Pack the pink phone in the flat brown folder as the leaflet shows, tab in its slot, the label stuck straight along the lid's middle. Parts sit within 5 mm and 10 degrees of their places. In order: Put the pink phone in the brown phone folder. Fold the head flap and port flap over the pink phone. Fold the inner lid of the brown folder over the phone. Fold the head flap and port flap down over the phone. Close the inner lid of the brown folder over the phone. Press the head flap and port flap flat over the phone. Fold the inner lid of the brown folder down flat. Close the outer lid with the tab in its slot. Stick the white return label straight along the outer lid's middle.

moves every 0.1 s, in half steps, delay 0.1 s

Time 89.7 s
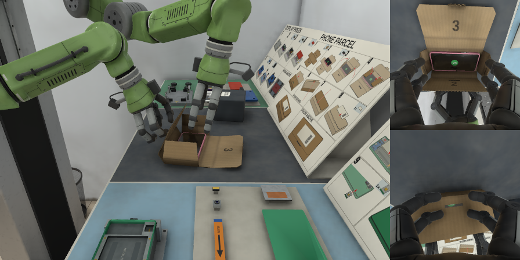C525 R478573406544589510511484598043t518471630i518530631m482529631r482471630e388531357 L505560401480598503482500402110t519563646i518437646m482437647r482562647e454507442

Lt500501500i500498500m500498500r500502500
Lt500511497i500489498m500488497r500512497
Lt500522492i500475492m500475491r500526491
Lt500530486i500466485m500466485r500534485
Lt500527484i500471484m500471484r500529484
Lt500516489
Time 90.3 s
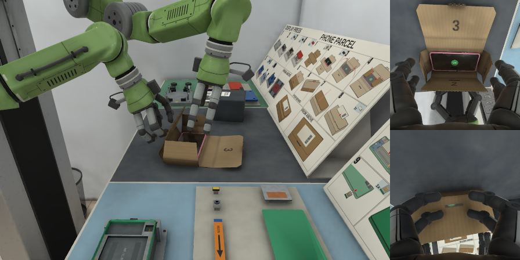C525 R478573406544589510511484598043t518471630i518530631m482529631r482471630e388531357 L505560401480598503482500402126t519584639i518415640m482415640r482585640e454507442

Lt500508493
hold
hold
Rr500499501 L494522501
L492544502
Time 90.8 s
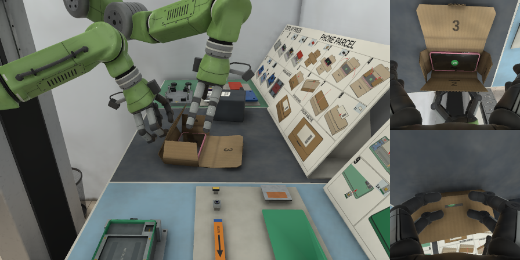C525 R478573406544589510511484598043t518471630i518530631m482529631r482471630e388531357 L505560401480598503482500402126t519601627i518399630m482399629r482602629e454507442

L489558501500498500500
L493550499
L494534501
hold
hold
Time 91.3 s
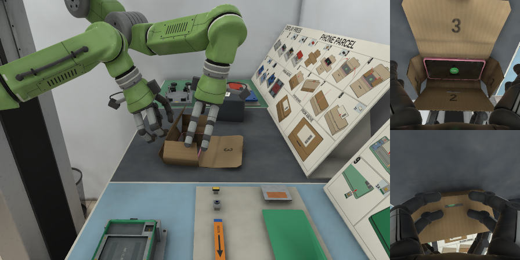C525 R478573406544589510511484598043t518471630i518530631m482529631r482471631e388531357 L503572401479598503482500402126t519601627i518399630m482399629r482602629e452513442

Lt500497502i500503502m500503502r500497502
Lt500491507i500510506m500510506r500490506
Lt500488510i500513509m500513509r500487509
Lt500489509i500513508m500513508r500487508
Lt500488509i500511507m500511507r500489507
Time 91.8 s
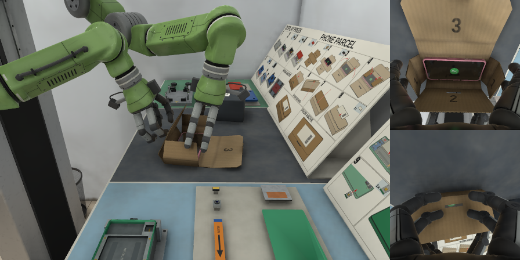C525 R478573406544589510511484598043t518471630i518530631m482529631r482471631e388531357 L503572401480598503482500402126t519594633i518407635m482407634r482594634e452513443

Rr500500499 Lt500488508i500511507m500511507r500504497
Lt500489507i500512507m500512507
Lt500491505i500511505m500511506
Lt500492503i500512503m500512504r500504497
Lt500493502i500510502m500511502
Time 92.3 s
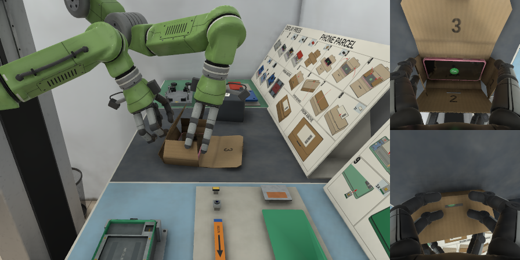C525 R478573406544589510511484598043t518471630i518530631m482529631r482471630e388531357 L503572401480598503482500402126t519576645i518425645m482424645r482594634e452513443

Rr500500501 Lt500495501i500507501m500511501
Lt500497500i500506500m500506500
Lt500498500i500505500m500505500
Lt500497500i500505500m500504500
Lt500496500
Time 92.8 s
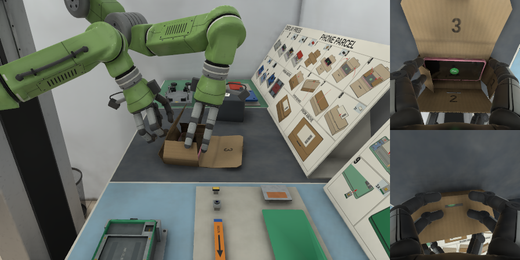C525 R478573406544589510511484598043t518471630i518530631m482529631r482471631e388531357 L503572401480598503482500402116t519569647i518437647m482435646r482595633e452513443

Lt500495500i500501500r500499500
Lt500497502i500511502m500511502r500490506
hold
Lt500499501i500510501m500510501r500491505
Lt500498500r500494503
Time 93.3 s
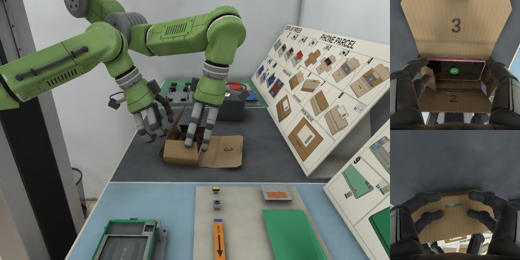C525 R478573406544589510511484598043t518471630i518530631m482529631r482471631e388531357 L503572401480598503482500402100t519564649i518447648m482446648r482587638e452513443

Lt500496500i500503500m500505500r500494503
Rr500499500 Lt500494500i500504500m500505501r500492504
Lt500493500i500505500m500506501r500491505
Lt500493500i500506500m500507501r500489505
Lt500492499i500513498m500514498r500489505
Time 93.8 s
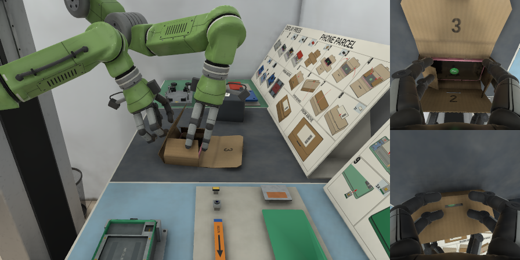C525 R478573406544589510511484598043t518471630i518530631m482529631r482471631e388531357 L503572401480598503482500402088t519557649i518453648m482451648r482579642e452513443

Lt500506498i500485498m500484497r500482503
Li500482499m500477497r500482502
Lm500473497
Lm500491499
Lm500502501
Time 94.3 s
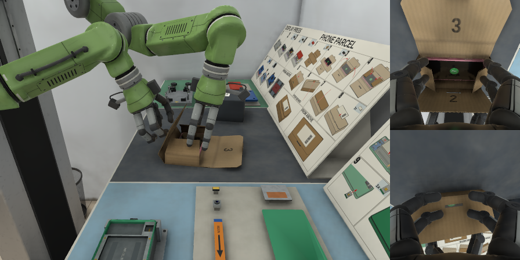C525 R478573406544589510511484598043t518471630i518530631m482529631r482471630e388531357 L503572401480598503482500402103t519560647i518441647m482434646r482557647e452513443

Lm500505501r500499500
Lm500505501r500500501
Lr500501500
Lr500503500
Lm500501500r500503500
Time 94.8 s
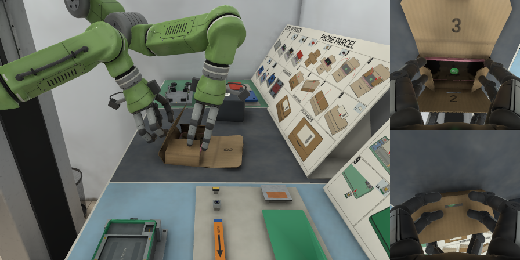C525 R478573406544589510511484598043t518471630i518530631m482529631r482471630e388531357 L503572401480598503482500402105t519561647i518440647m482438647r482557647e452513443

Lr500504500
Lr500503500
Rr500500501
hold
Lr500501500
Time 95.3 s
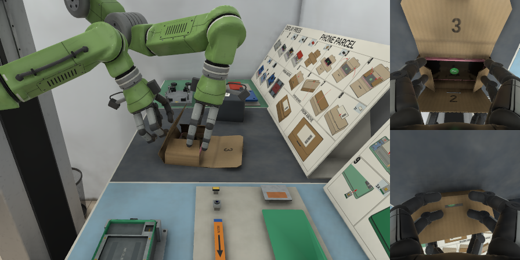C525 R478573406544589510511484598043t518471630i518530631m482529631r482471631e388531357 L503572401480598503482500402105t519561647i518440647m482439646r482561647e452513443

L498506501
L500516500
L498522501
L498522501
Rr500500499 L498518501r500499500
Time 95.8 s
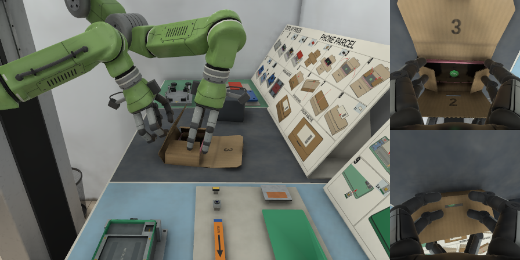C525 R478573406544589510511484598043t518471630i518530631m482529631r482471631e388531357 L503574401480598503482500402105t519561647i518440647m482439646r482562647e452514442

L498514501
L496510502
L497510504502500499500
Lr500501500
hold
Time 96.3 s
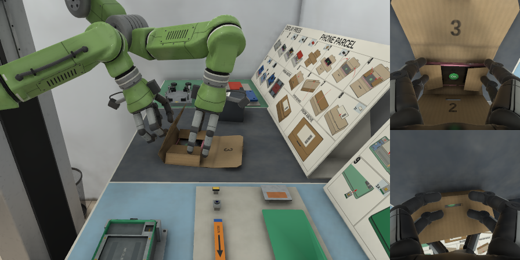C525 R478573406544589510511484598043t518471630i518530631m482529631r482471630e388531357 L503576401480598503482499402105t519561647i518440647m482440646r482561646e453515442

L496508502
Lm500499501
L496504502
L496496502m500499501
Rr500500501 L496488502
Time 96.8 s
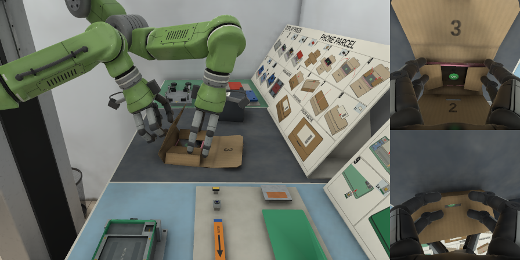C525 R478573406544589510511484598043t518471630i518530631m482529631r482471630e388531357 L503576401480598503482500402105t519561647i518440647m482440647r482561646e452514442

L496478502m500498500
L498476501t500504500i500495500m500495499r500504500
L498484501t500510500i500490500m500490499r500509500
L498494501t500513500i500485499m500486498r500514499
Lt500515496i500483495m500484495r500516495
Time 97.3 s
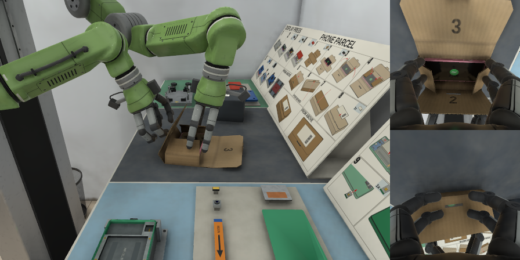C525 R478573406544589510511484598043t518471630i518530631m482529631r482471631e388531357 L503572401480598504482500402114t519565647i518435647m482434647r482566646e452513442

Lt500516493i500483492m500484492r500516492
Lt500518489i500482489m500483489r500517489
Lt500518487i500480488m500481488r500519488
Rr500500499 Lt500516487i500483488m500483489r500517489
hold
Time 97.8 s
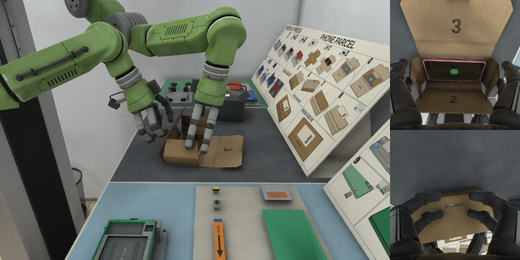C525 R478573406544589510511484598043t518471630i518530631m482529631r482471631e388531357 L503572401480598504482500402126t519594634i518405634m482405634r482595634e452513442

hold
Rr500499500
hold
Li500498499
hold
L497500499
L493504490
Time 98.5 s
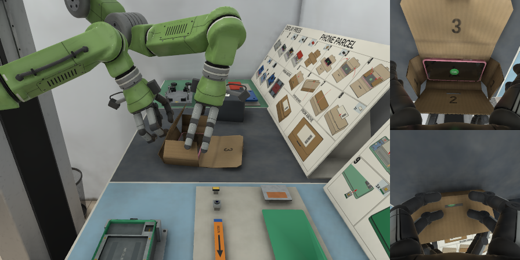C525 R478573406544589510511484598043t518471630i518530631m482529631r482471630e388531357 L503572401480598504482500402126t519601627i518397628m482398629r482602629e452513442

Rr500500501 L489506483
L489504479
L492502477
L495504478
L496508480
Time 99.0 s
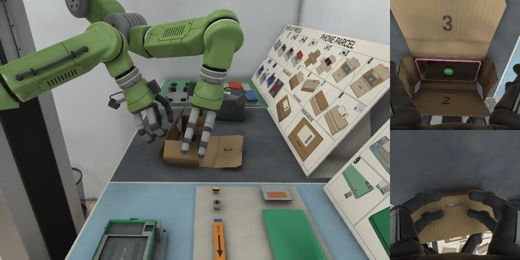C525 R478573406544589510511484598043t518471630i518530631m482529631r482471631e388531357 L501573397480598504482500402126t519601627i518397629m482398629r482602629e452513440

R498500501 L497512481
L496516484
Rr500499500 L495518487
L498518492
L498518496
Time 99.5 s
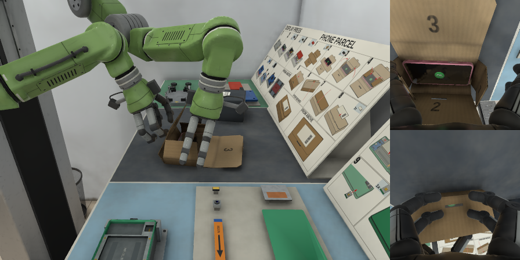C525 R478573406544589510511484598043t518471630i518530631m482529631r482471631e388531357 L501577392480598504482501402126t519601627i518397629m482397628r482602629e453514438

L497516499
L496514502m500501501
L499512503
L499508503m500502501
hold
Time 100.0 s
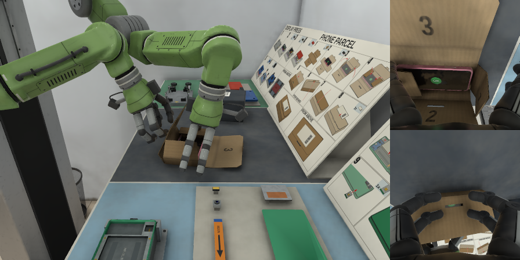C525 R478573406544589510511484598043t518471630i518530631m482529631r482471631e388531357 L500581391480598504482501402126t519601627i518397629m482397628r482602629e454515437

hold
hold
hold
L499500507m500498499
Rr500501500 L500500512m500498498
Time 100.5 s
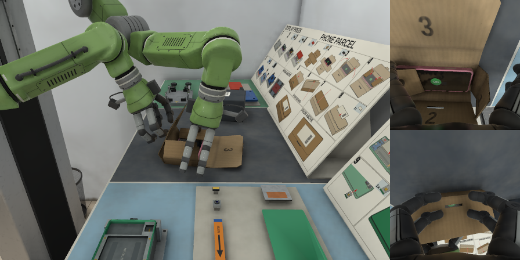C525 R478573406544589510511484598043t518471630i518530631m482529631r482471631e388531357 L500581391480598505482501402126t519601627i518397629m482400630r482602629e453515437

L501500515m500498498
L501498515m500499499
L500500513
Rr500499500 L500500512
L500500509
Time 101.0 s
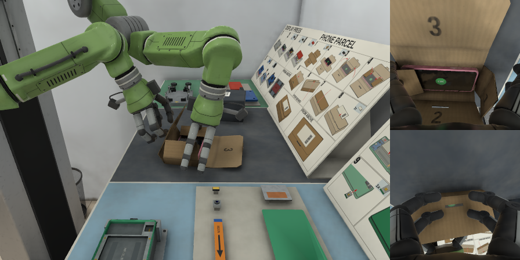C525 R478573406544589510511484598043t518471630i518530631m482529631r482471631e388531357 L501581394480598505482501402126t519601627i518397629m482398629r482602629e453515439

Lm500498499
hold
hold
Lm500502502
L498496501m500503502
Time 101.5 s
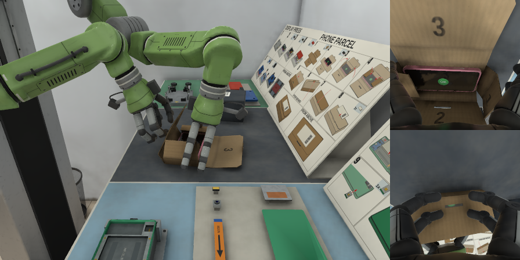C525 R478573406544589510511484598043t518471630i518530631m482529631r482471631e388531357 L501581395480598504482501402126t519601627i518397629m482394626r482602629e453516439

L497484504m500504503
L499474507m500504502
L500466513m500503502
L502468520m500501500
L503472526m500498498
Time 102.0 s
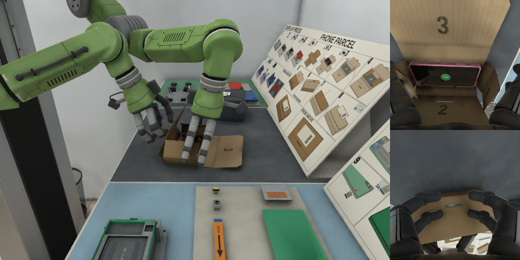C525 R478573406544589510511484598043t518471630i518530631m482529631r482471630e388531357 L501577397480598504483500402126t519601627i518397629m482400630r482602629e452515441

L503480530m500497498
L504490532
L505500529
L504506528
L503506523
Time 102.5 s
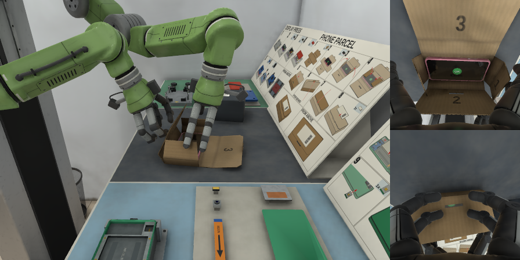C525 R478573406544589510511484598043t518471630i518530631m482529631r482471630e388531357 L502573404480598504482500402126t519601627i518397629m482398628r482602629e451514444

L503508521
L502510520
L501512518
L500512516
L500516512
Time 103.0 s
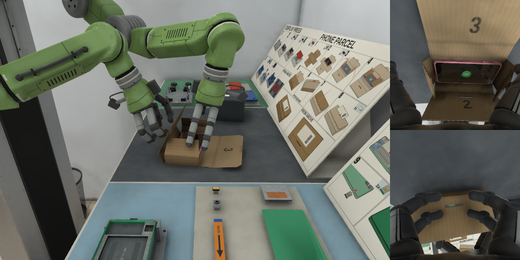C525 R478573406544589510511484598043t518471630i518530631m482529631r482471630e388531357 L504576409480598504482500402126t519601627i518397629m482397628r482603628e450515447

L499518507
L499518503
L499516503r500499501
L497516499
L497514499
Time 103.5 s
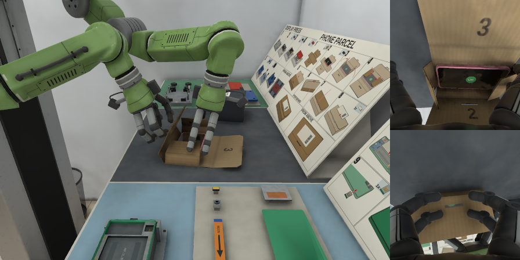C525 R478573406544589510511484598043t518471630i518530631m482529631r482471630e388531357 L504580411480598504482500402126t519601627i518397629m482397628r482603628e450517447

L499508498
Lr500497502
L497502499
hold
hold
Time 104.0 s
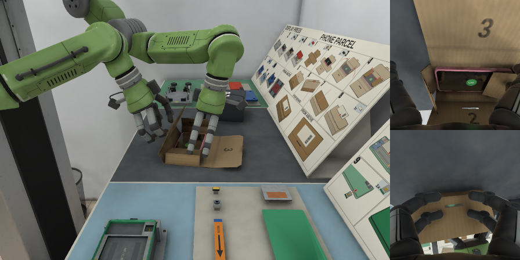C525 R478573406544589510511484598043t518471630i518530631m482529631r482471630e388531357 L504581410479598503482499402126t519601627i518397629m482397628r482601629e450517447

L497500495
Rr500501500 L495500491r500501499
L495500487r500502499
L495500487r500502498
L495502487r500502499
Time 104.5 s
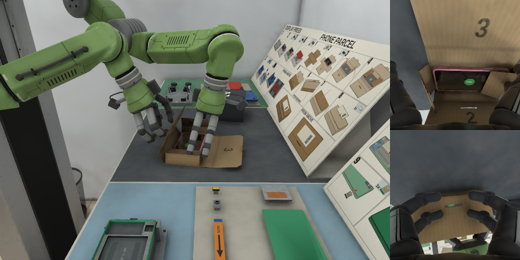C525 R478573406544589510511484598043t518471630i518530631m482529631r482471630e388531357 L504581409479598502482499402126t519601627i518397629m482397628r482602629e450517446

L496502489
Rr500499500
hold
Lr500496503
hold
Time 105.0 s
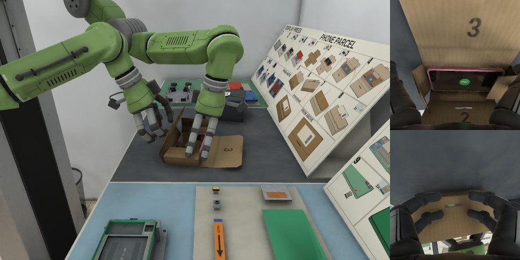C525 R478573406544589510511484598043t518471630i518530631m482529631r482471630e388531357 L503581407479598503482499402126t519601627i518397629m482397628r482606626e451517446

Lr500495504
L498504501
Lr500497502
L496492502
L497476499r500497502
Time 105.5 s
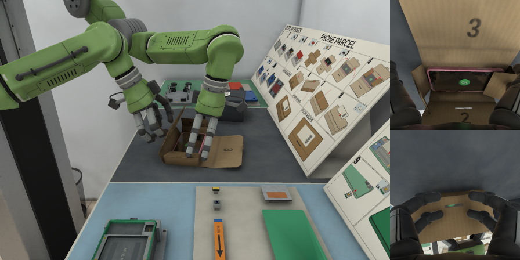C525 R478573406544589510511484598043t518471630i518530631m482529631r482471630e388531357 L503581407479598502482499402126t519601627i518397629m482397628r482603628e451517446

L496464493
L496462484
L497464474r500502499
L500470470r500503498
L500482479
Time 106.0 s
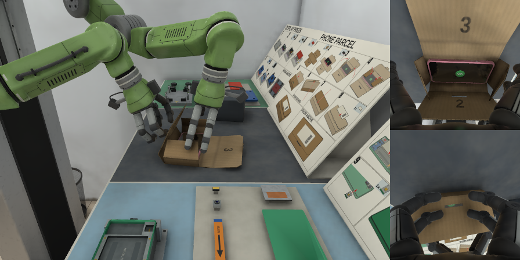C525 R478573406544589510511484598043t518471630i518530631m482529631r482471630e388531357 L503573403480598504482500402126t519601627i518397629m482398628r482601630e452513443

hold
hold
L498498501t500497502i500504502m500503502r500497502
Lt500492507i500510506m500510506r500491506
Lt500488510i500513508m500513509r500487508
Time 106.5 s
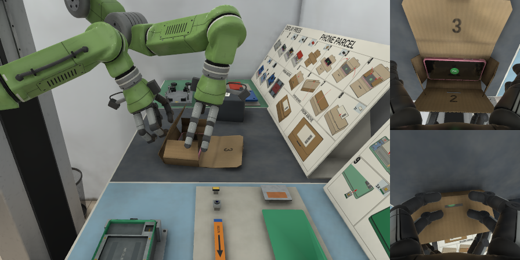C525 R478573406544589510511484598043t518471630i518530631m482529631r482471630e388531357 L503571401480598504482500402126t519598630i518402631m482401631r482599631e452513442

Lt500488509i500512508m500513508r500488508
Lt500487510i500511508m500511508r500489507
Lt500488508i500511507m500510506r500489507
Lt500489507i500514508m500512508r500487508
Lt500489504i500514506m500513506r500488506
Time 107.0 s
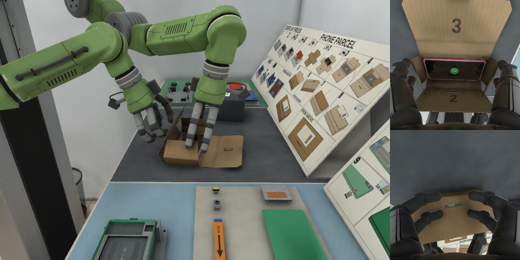C525 R478573406544589510511484598043t518471630i518530631m482529631r482471630e388531357 L503571401480598504482500402126t519581643i518417642m482417641r482583641e452513442

Lt500492503i500512504m500512505r500488505
Rr500500501 Lt500494501i500510501m500513502r500489502
Lm500511501r500490501
Lt500496500i500505500m500505500r500495500
Lt500495500i500505500m500505500r500495500
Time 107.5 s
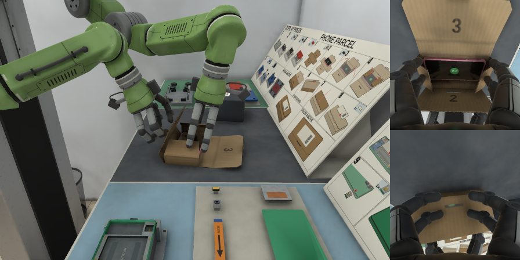C525 R478573406544589510511484598043t518471630i518530631m482529631r482471631e388531357 L503571401480598504482500402120t519570647i518434646m482435647r482566647e452513442

Lt500497500m500503500r500496500
Lt500497500
Lt500497500
Lt500499501i500504501m500504501r500496501
Lt500496502i500511502m500510502r500490502
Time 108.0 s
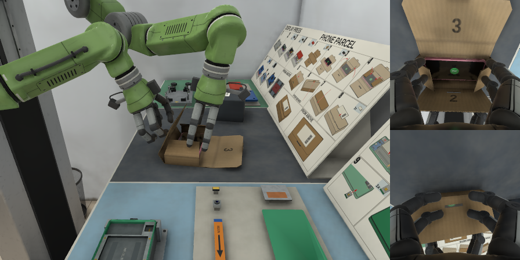C525 R478573406544589510511484598043t518471630i518530631m482529631r482471631e388531357 L503571401480598504482500402109t519563647i518438646m482438647r482562647e452513442

hold
Lt500494500m500509501r500491501
Lt500501498i500492498m500494498r500506498
Lt500502498i500490498r500508498
Rr500500499
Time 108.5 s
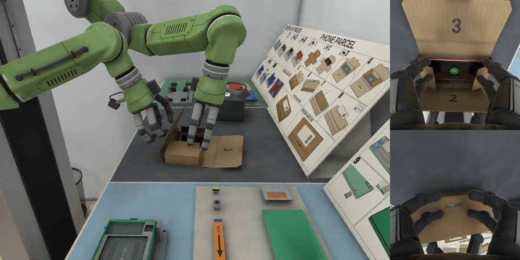C525 R478573406544589510511484598043t518471630i518530631m482529631r482471631e388531357 L503571401480598504482500402103t519561647i518442647m482442647r482558647e452513442

hold
Li500499500m500498500
hold
L498502501
Rr500500501 L498508501501500506500
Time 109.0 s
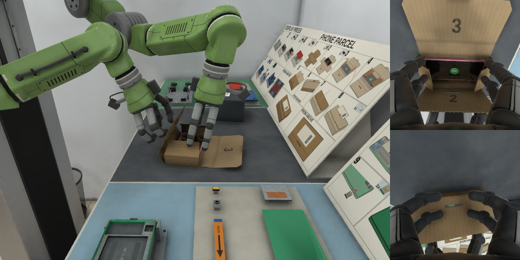C525 R478573406544589510511484598043t518471630i518530631m482529631r482471630e388531357 L503571401480598504482500402107t519562647i518438646m482438646r482561646e452513442

L500514500502500512500
R502500499 L501518502502500517500
R506500499 L501516502502500517500
R511500499 L500512500502500517500
R513498500r500499500 L500508500501500515500
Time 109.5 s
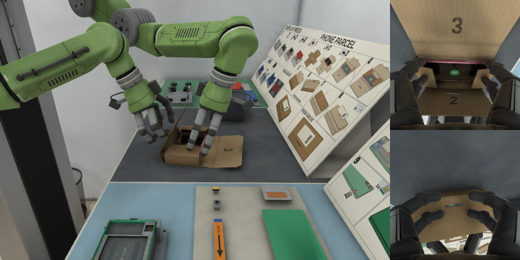C525 R479573406544589510511484598043t518471630i518530631m482529631r482471631e388531358 L503575401468595506482500402107t519562647i518438646m482438646r482562646e458511440

R515500499498500501500 L498504501501500511500m500501500
R517502498496502500500 L499502503502500508500r500501501
R518506499494502501500 L498500501501500506500
R515508499492502502500 L498500501500500504500
R509504500496502500500
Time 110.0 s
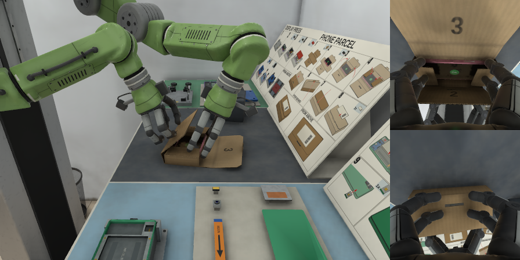C525 R484574405543590506512487598043t518471630i518530631m482529631r482471630e392532360 L503576401459591507482500402107t519562646i518438646m482438646r482563647e464507437

Lm500500501
L496500502500500500500r500499500
hold
hold
R503502501498502501500r500499501 L500504500502500508500
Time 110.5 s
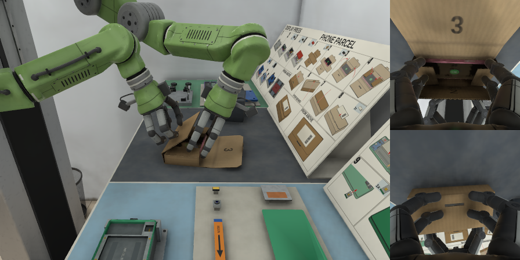C525 R484574405544590505513489599043t518471630i518530631m482529631r482471630e393532361 L503576401459591507482500402108t519562646i518438646m482438647r482562647e464507437

R504506500496502500500 L500502500503500514500r500499500
R504508500496502500500 L506492499501500511500
R503508501496502500500 L512484498
R503508501494502501500 L529482495499500494500m500500499r500499499
R504512500492504502500 L545484494498500488500r500500499
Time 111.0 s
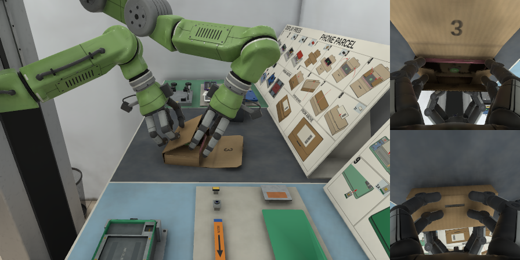C525 R486576405543590501514492599043t518471630i518530631m482529631r482471630e395532362 L505575401453588509482500402108t519562646i518438646m482438647r482562647e469504435

R506516499492504502500 L557486492496500480500r500501500
R504518500492504502500 L561488490495500473500t500497500i500503500m500502500r500497500
R503520501493502504500 L567490489495500471500t500491500i500509500m500508500r500491500
R502520499497502506500t500500502 L569494490495500471500t500488500i500512500m500513500r500488500
R502520499499502507500t501500503 L572502490494500469500t500490500i500512500m500512500r500488500
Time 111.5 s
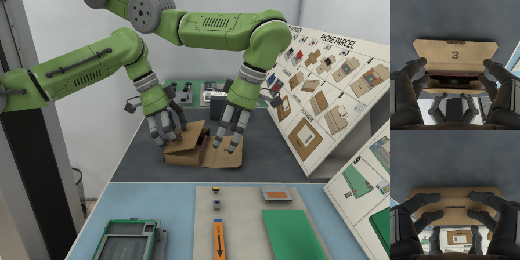C525 R487577404542591493517500599043t518471628i518529630m482529631r482471631e399532364 L520572398471595506482500402097t519556647i518443646m482443646r482556646e473502433

Rt501501504i500500501 L569512490494500469500t500494500i500505500m500505500r500494500
L557518492495500473500t500496500i500505500m500504500r500496500
R496506500501500502500t500500501 L540522494497500477500t500505500i500505500m500506500r500495500
Rm500502500 L521526497497500481500t500494500i500522498m500522498r500479498
Rm500502501 L508528498497500486500t500499500i500501500m500501500r500499500
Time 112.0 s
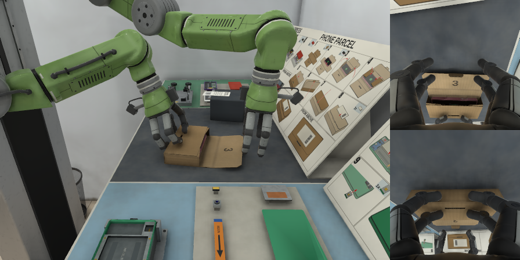C525 R487579404539592492518501598042t519471631i518529631m482528630r482470630e400533365 L536577395494600502482500402076t519550647i518458646m482458646r482542646e474504433

R497506499 L500520500t500496500
Rt499500500r500499502
Lr500505500
Li500498500
Rm500502502r500499502
Rt500499499 L496504502500500496500
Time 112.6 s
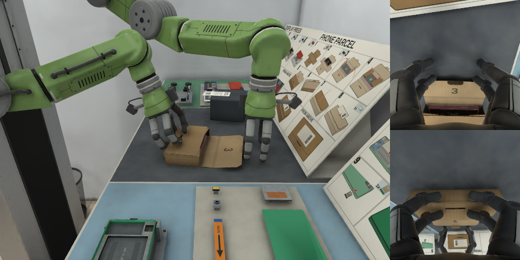C525 R487579404539592492518500598042t518471631i518529631m482529630r482471630e400533365 L536579395497600501482500402076t519546647i518454646m482454646r482546646e473506433

L492508502498500492500
L489508504
Rm500503502 L490502503
Rr500499502 L492496502502500504500
L492494502502500508500
